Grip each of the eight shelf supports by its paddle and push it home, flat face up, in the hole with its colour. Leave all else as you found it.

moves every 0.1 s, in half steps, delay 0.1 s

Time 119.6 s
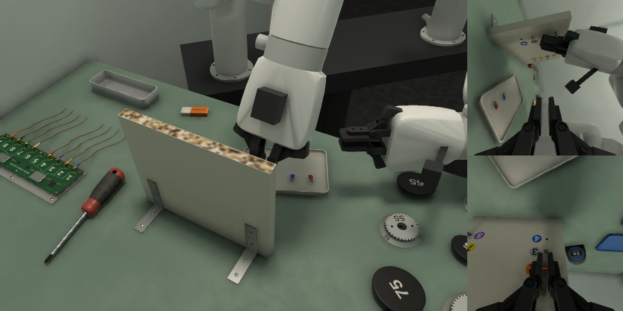C545 R505602343473589464586506450007e514518466 L541607365400500501500402518010e634560455

R495500489
R496500491
hold
hold
R497500495
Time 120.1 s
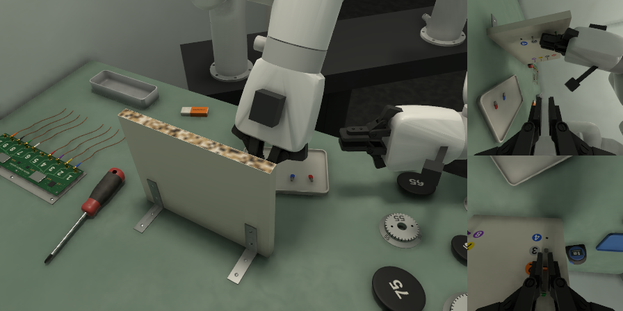C545 R504602342473590465586506450007e515519465 L541607365400500501500402518010e634560455

R500500498498500500510
R500500498500500500506
hold
hold
R500500502
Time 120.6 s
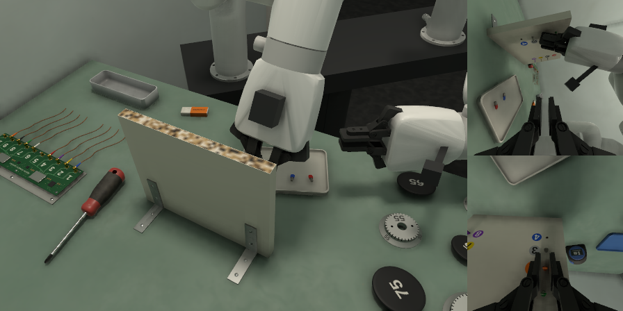C545 R504602342473590465586506450013e515519465 L541607365400500501500402518010e634560455

R504500509
R511500522 L502500500
R512502534505496497500 L516500490
R510506543511492493500 L534500480
R511516557518490490500 L554502469
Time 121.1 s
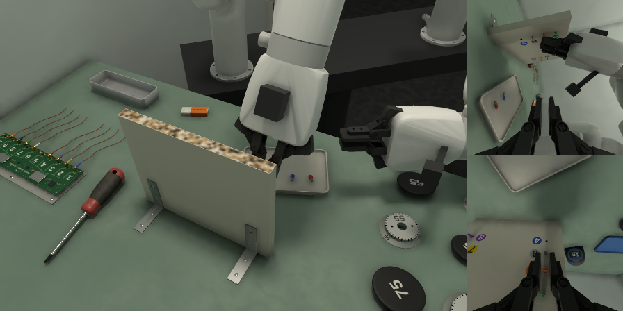C545 R506602346474590465587506451013e513517467 L542606365400500501501402518010e634561455

R526526568524486488500 L558500468
R535536570528484487500 L545500473
R534542566529486485500 L532500480
R537550561529486485500
R539552553529486485500e507506486
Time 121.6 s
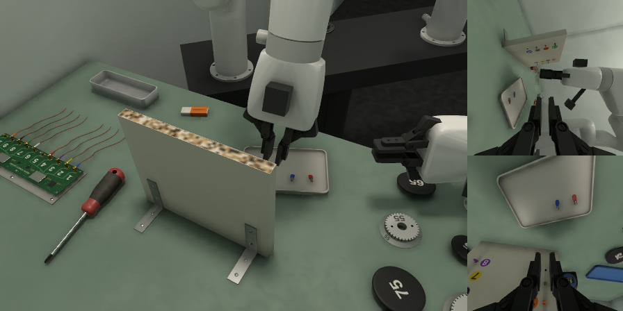C545 R511608360485597479592506461013e506514471 L553607358400500501500402518010e639565452

R535558545527486485500 L502500500
R529556536523486486500 L500500500
R520552526520488489500
R514544515517490492500
R506532507513494493500
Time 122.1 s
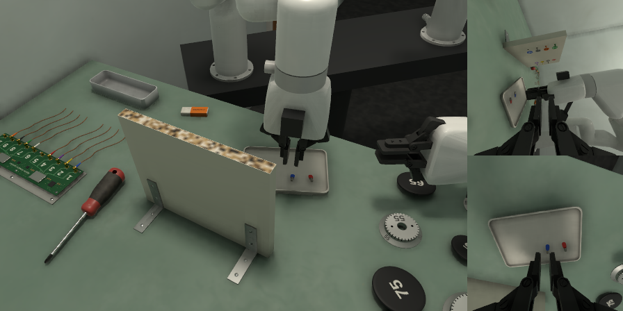C545 R520623372499600502597502475013e510517467 L554607357400500501500402518010e639566452

R503524505
R500512500503500497500
hold
R501504498
R500500498
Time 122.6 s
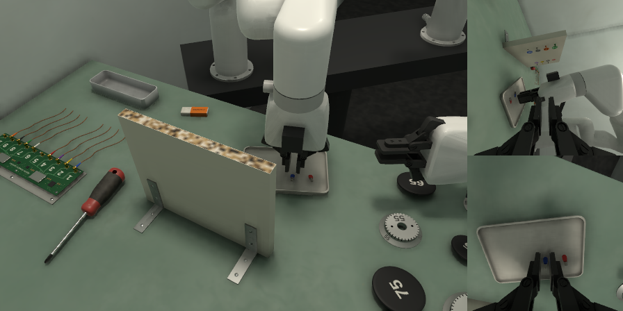C545 R521628373502600509597500477013e513519463 L554607357400500501500402518010e639566452

hold
hold
hold
hold
hold
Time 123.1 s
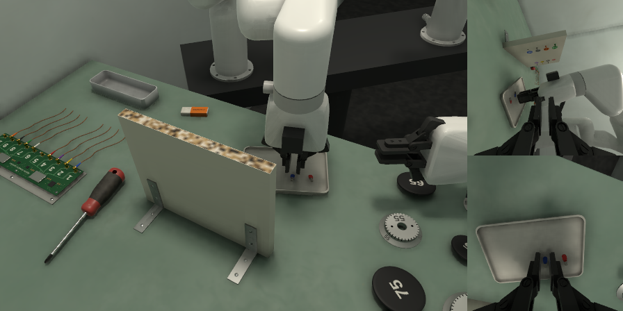C545 R521628373502600509597500477013e513519463 L554607357400500501500402518010e639566452

hold
R500506502
R500512502500498500500
R500518502
R500514500
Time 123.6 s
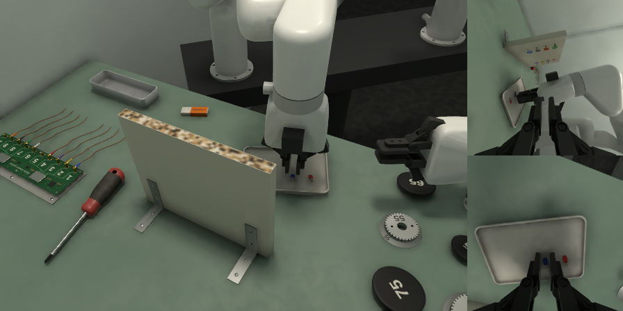C545 R521629373502600509597500477013e514520462 L554607357400500501500402518010e639566452

R500510500
R500506498
hold
hold
hold
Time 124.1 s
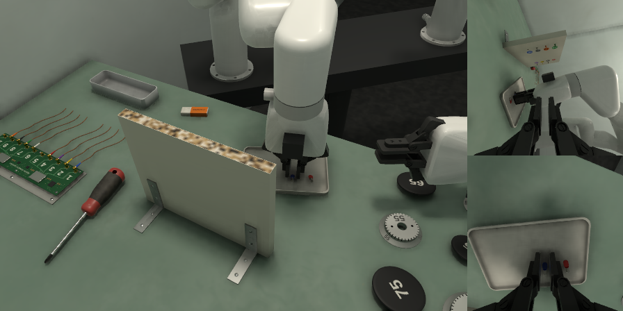C545 R521632373502600509598500478013e515520461 L554607357400500501500402518010e639566452

hold
hold
hold
R500500500500500500487
hold
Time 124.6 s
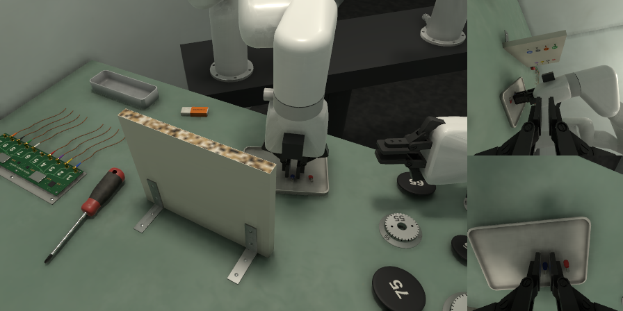C545 R521632373502600509598500478013e515520461 L554607357400500501500402518010e639566452

hold
hold
R500496500 L491500504
R500488500 L477500514
R499474506500498498500 L457498527
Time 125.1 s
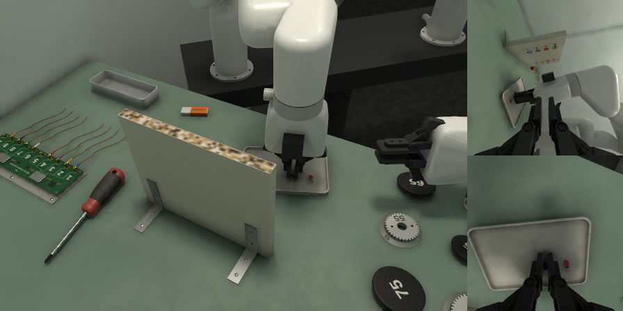C545 R521632373502600509598500478007e515520461 L554607357400500501500402518010e639566452

R498462519501494496500 L444498534
R503446530503490495500 L446500531
R515428538504484493500 L458502524
R534416531504480491500 L478500511
R552418521506480490500
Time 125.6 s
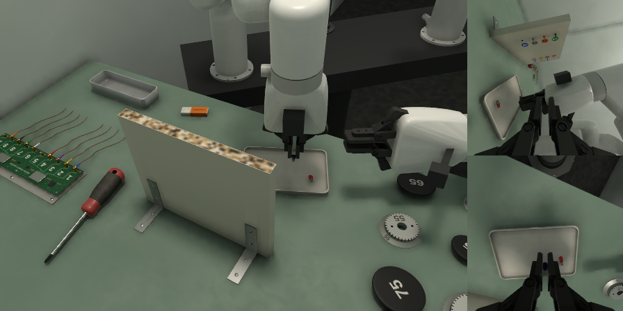C545 R522620378505599510599496485007e507515469 L542607364400499501501402518010e635561455

R564432503506482490500e494498501
R567450488506484492500
R553474479504488493500
R539490481503490495500
R520496487
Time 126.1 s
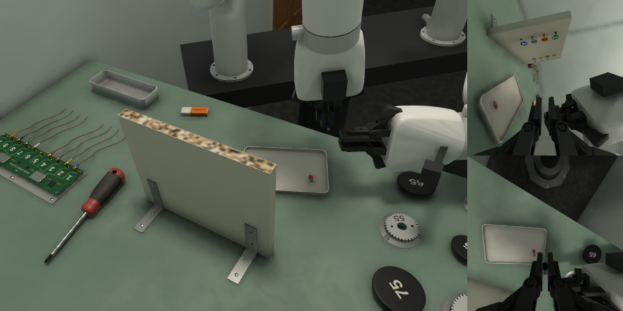C545 R536605378511598514599489499007e506515469 L541607365400500501500402518010e634561455

R508498492500498498500 L499500502
hold
hold
hold
hold
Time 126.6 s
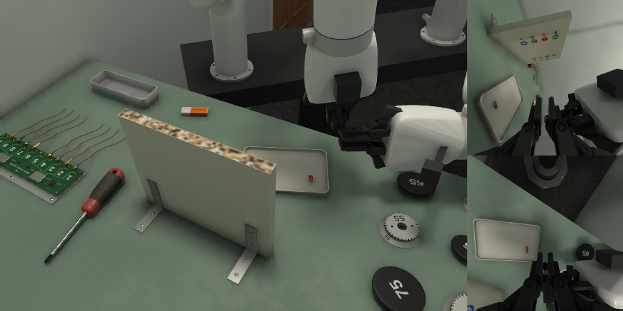C545 R538605377512598515599488501007e508516468 L541607365400500501500402518010e634560455

L501500498
hold
hold
hold
R504500491501500496500e496502491
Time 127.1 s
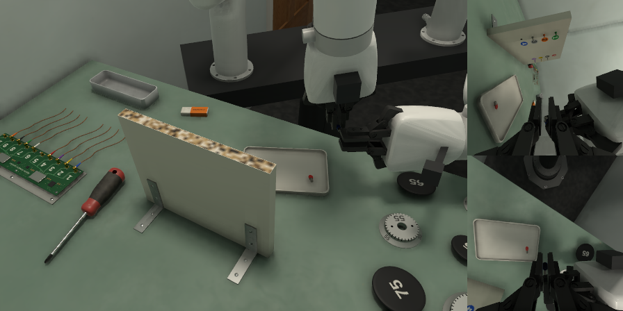C545 R538605377512598515599488501007e508516468 L541607365400500501500402518010e634561455

R507498484500500492500e494504485
R504498481500500492500e496504482
R503498485e499504488
R502500489
R501498494
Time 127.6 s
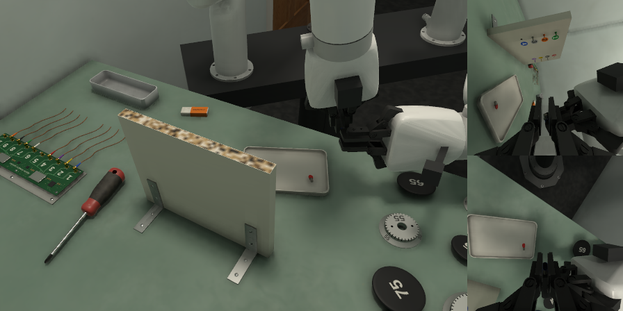C545 R539605373516598515599484501007e508517465 L541607365400500501500402518010e634561455

hold
hold
L499500502500500500490
hold
hold
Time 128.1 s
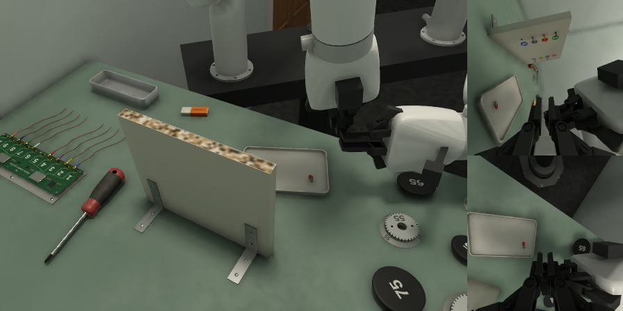C545 R539605373516598515599483501007e508517464 L541607365400500501500402518010e634561455

L500500500
R500500500498500500510
R500502500490502500506
R500502502482502500500
R499504504471504501500
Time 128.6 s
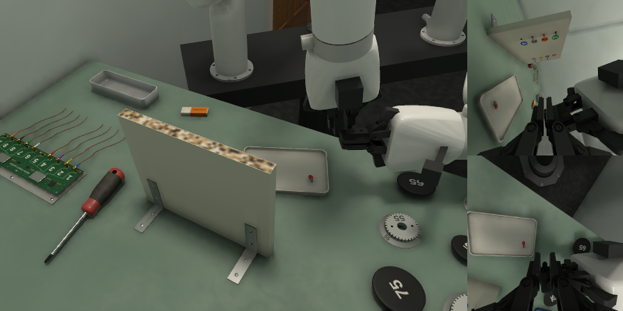C545 R539605373516598513599484501017e507516466 L541607365400500501500402518004e634560455

R501504504464506502500
R499506506460506503500
R501506504459506501500
R501506504459506501500
R500506502459506501500
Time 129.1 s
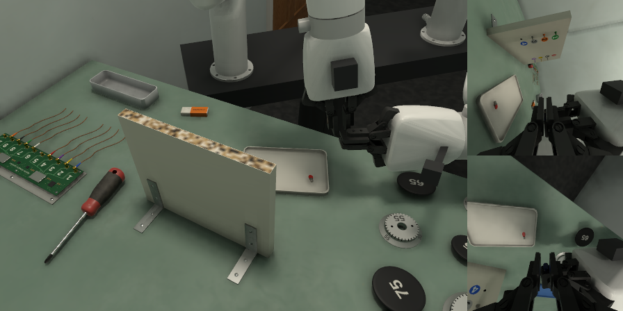C545 R539606374514598484599486501013e496511477 L541607365400500501500402518004e634560455

R503506503457504502500
R503508503459506501500
R503504503461506501500
R505504503467504499500
R502504501475502500500
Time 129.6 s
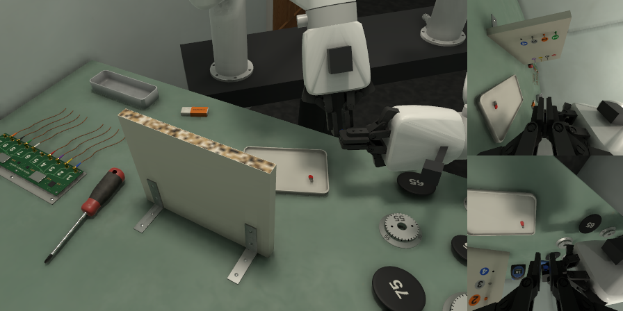C545 R540607374511586451599488500013e488510482 L541607365400500501500402518004e634560455

R500506500484500500500
hold
hold
hold
R500500500
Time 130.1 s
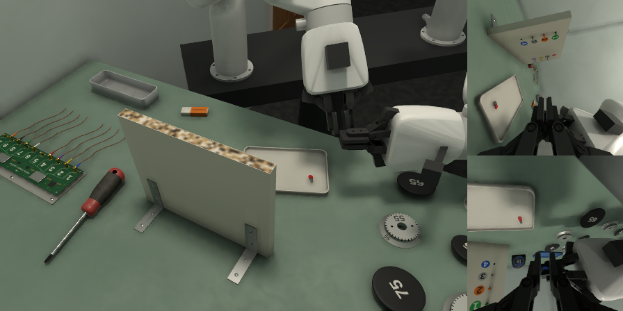C545 R540608374511579440599488502013e488510483 L541607365400500501500402518004e634560455

hold
R500500500500500500487
hold
R500500500
hold
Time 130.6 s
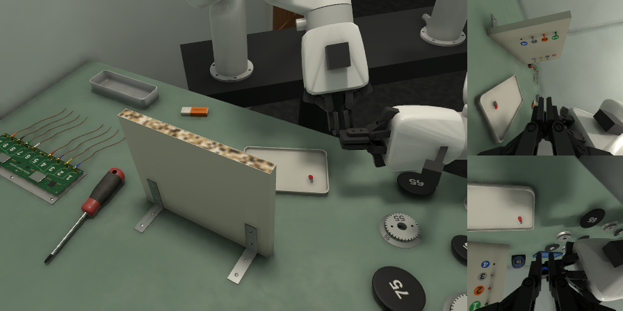C545 R540608374511579440599488502008e488510483 L541607365400500501500402518004e634560455

hold
hold
L500500500500500500510
L500500500500500500504
R494500501
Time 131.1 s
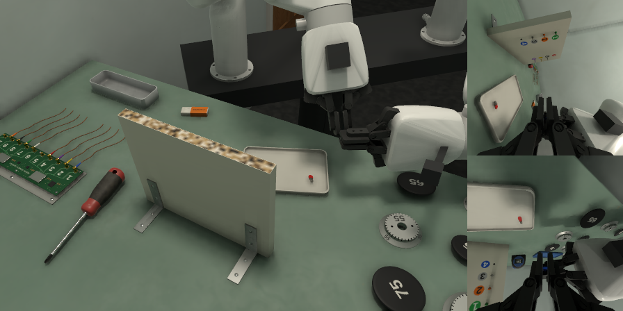C545 R540608374511579440599488502007e488510483 L541607365400500501500402518008e634560455

R481500507
R466502506502506500500
R454502498504512501500e475500508
R447508486509520504500e489500496
R433514468512530506500
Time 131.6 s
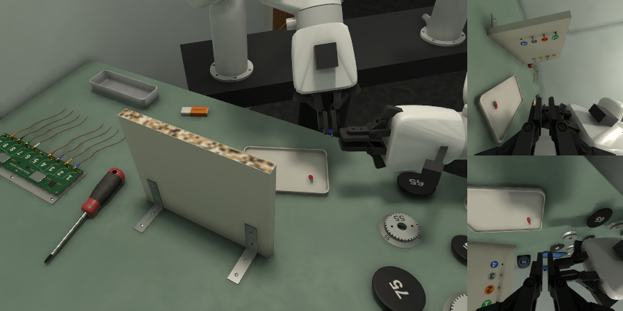C545 R534608375508580441599488498007e485510484 L541607365400500501500402518010e634560455

R429526453514536505500
R431534442514538505500
R438534436514536505500
R446530435512532506500
R454522437510530506500
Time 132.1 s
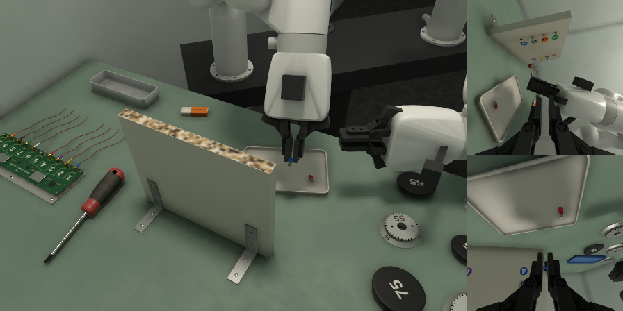C545 R518615364489586451595494468007e495512476 L541607365400500501500402518010e634560455

R464516443507526504500e548522450
R478510458507518503500
R483506471504512501500
R492502481502506501500
R495500489
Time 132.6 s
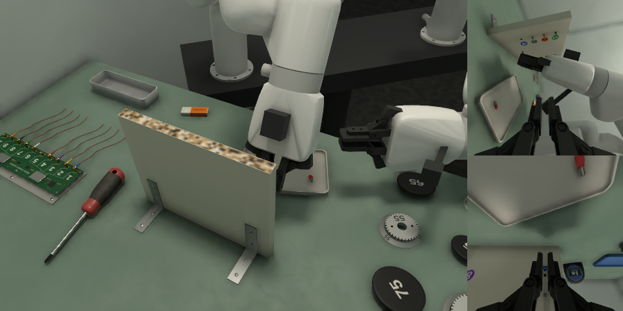C545 R509618351478589461587499450007e505516465 L541607365400500501500402518010e634560455

R496498493
hold
hold
hold
hold
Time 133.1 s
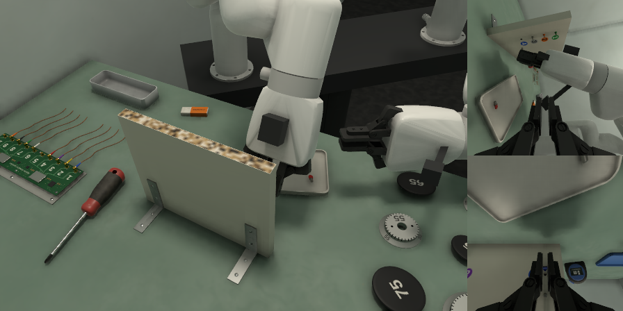C545 R508618349477589461586500449007e506517463 L541607365400500501500402518010e634560455

hold
hold
hold
R497500495500500498500
R493498487499500494500
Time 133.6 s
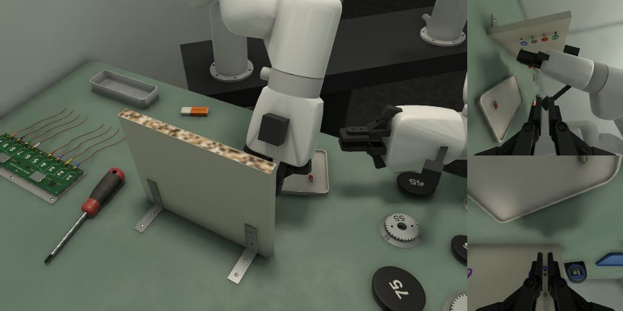C545 R508618350477589461586500449007e506517464 L541607365400500501500402518010e634560455

R487498480497500495500
R487500478497500495500
R492502483
R493500487500500498500e509506494
R496498491
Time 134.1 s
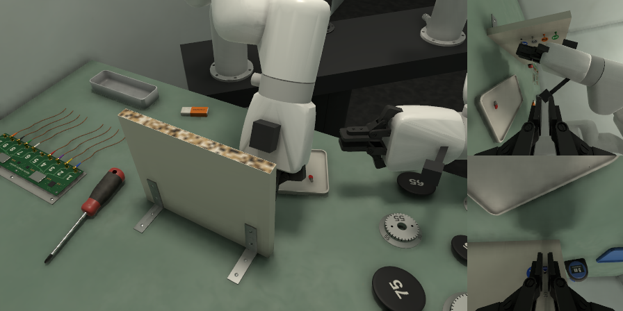C545 R506618346480589460586496449007e506518461 L541607365400500501500402518010e634560455

R496500493
R494500493
R494500493
R497500495
hold
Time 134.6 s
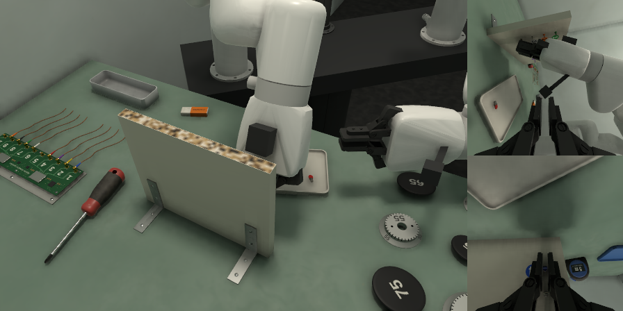C545 R505618344481589459586496449007e507519460 L541607365400500501500402518010e634560455

hold
hold
R497500495
R496500493
R493500489
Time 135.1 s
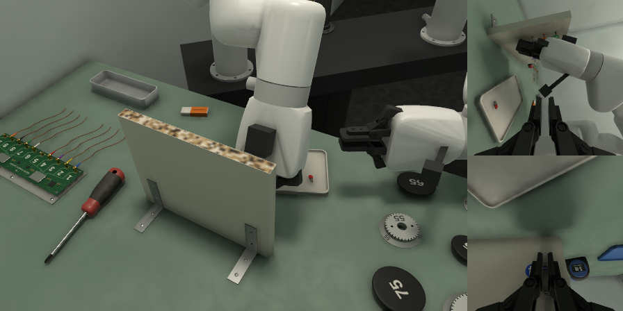C545 R504618343481589459586496450007e508519460 L541607365400500501500402518010e634560455

R494500491
hold
R497500495
hold
hold
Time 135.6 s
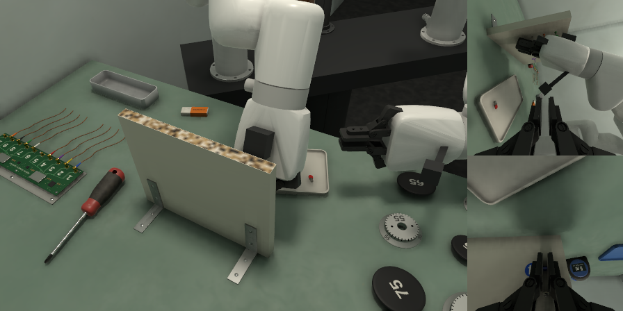C545 R504618342481589460586496450007e508519459 L541607365400500501500402518010e634560455

R497500497
R500500498498500500510
R500500498500500500506
hold
hold
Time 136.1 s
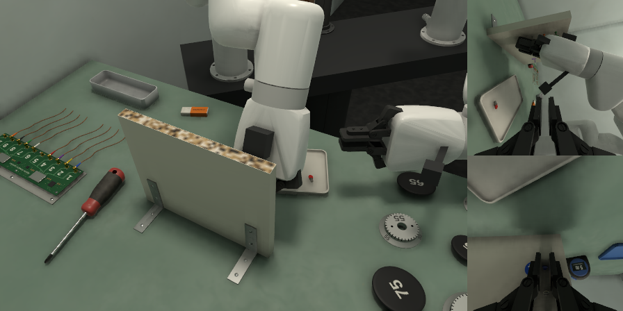C545 R504618342481589459586496449013e508519459 L541607365400500501500402518010e634560455

R501502504
R507500511
R511500522500498500500 L502500500
R511498528504494499500 L516500490
R507500537510490498500 L534500480
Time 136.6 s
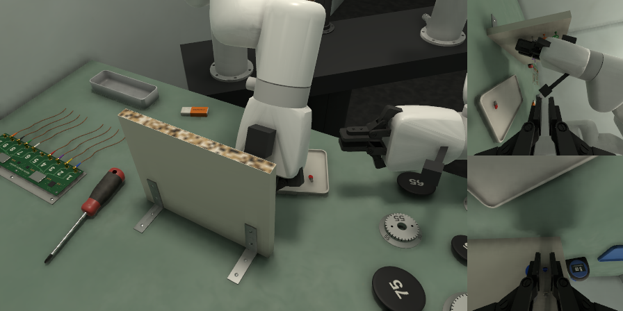C545 R505618344481589460586496450013e507518460 L541607365400500501500402518010e634560455

R513498546518482496500 L554502469
R528498557524476496500e484486526 L556502468
R537498555526476496500 L545500473
R544502555528476496500 L532500480
R543506552528476496500 L514500491
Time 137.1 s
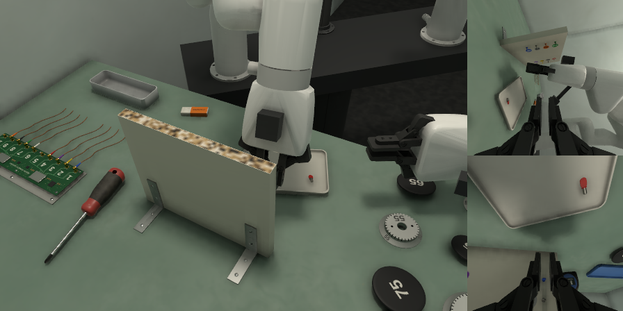C545 R510618356489595471593500464013e503515466 L552607358400500501500402518010e638565453

R548506548528474496500
R549512544528474496500 L502500500
R550514540526474496500
R546522537526476496500
R542524531523478495500
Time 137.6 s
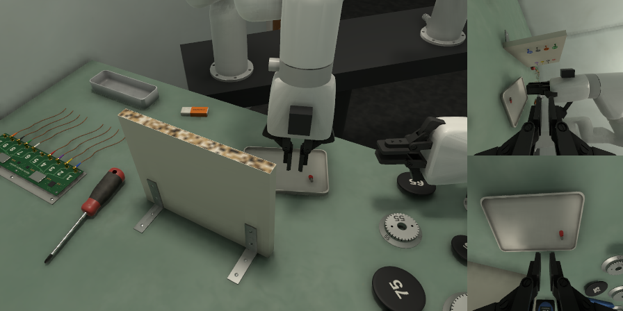C545 R522620367497600492599502485013e504515467 L554607357400500501500402518010e639566452

R530530522521482495500
R520530514516486496500
R509524504512490499500
R503518503508494500500
R500510498504496499500
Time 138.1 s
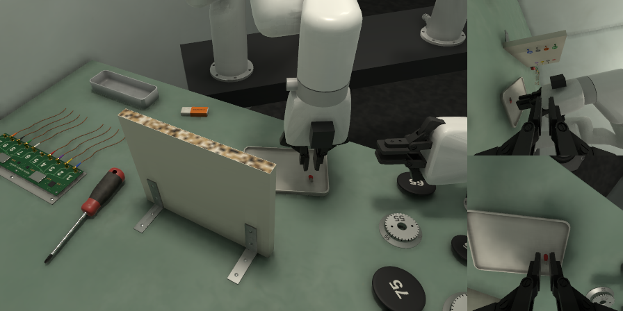C545 R529626372500600506600500499013e509518461 L554607357400500501500402518010e639566452

R500506502
hold
R500502500
hold
hold
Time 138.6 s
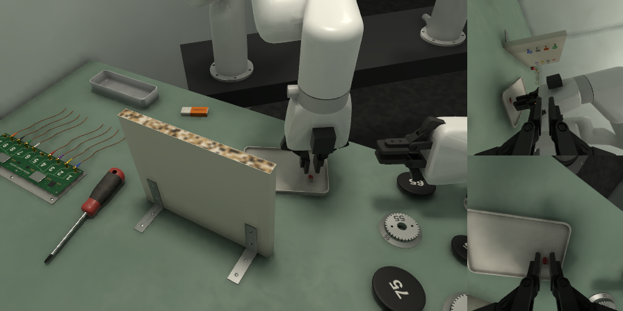C545 R529628372500600509600500502013e510519460 L554607357400500501500402518010e639566452

hold
hold
hold
hold
R500506500
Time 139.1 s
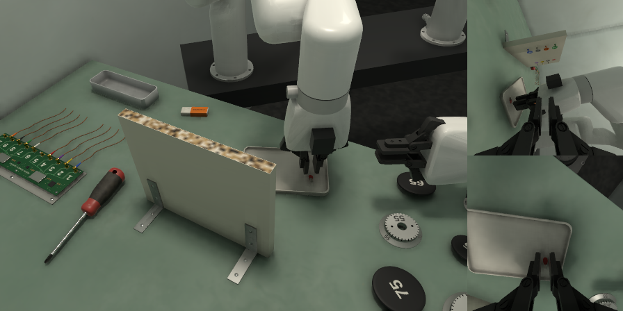C545 R529628372500600509600500502013e510519460 L554607357400500501500402518010e639566452

R500512500
R500516500
R502514500
R502510500
R500506500
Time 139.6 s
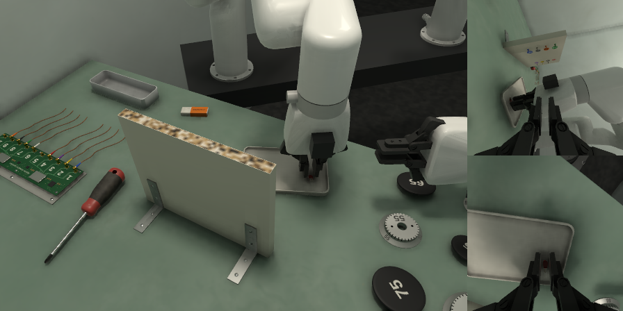C545 R529631372500600509600500502013e511520459 L554607357400500501500402518010e639566452

hold
hold
hold
hold
hold
